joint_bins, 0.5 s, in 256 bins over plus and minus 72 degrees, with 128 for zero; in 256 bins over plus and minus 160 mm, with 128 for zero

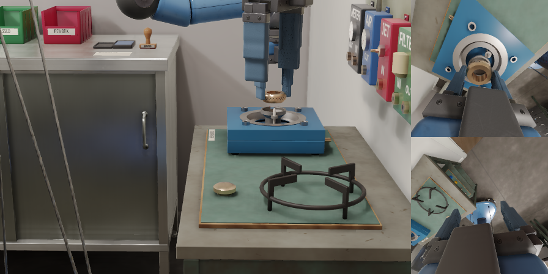R joints -12 43 68 0 -111 12, 650 -93 321, 0 0 -100, 0 -100 0, 94. L joints 49 14 81 0 -95 -87, 375 549 134, 0 0 -100, -62 -79 0, 59. Torso joints 845. Base. Camera 1000 -901 475, -47 84 -28, 87 49 0

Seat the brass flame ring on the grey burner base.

128 128 128 128 128 128 255 128 128 124 128 132 128 133 128 128 128 128
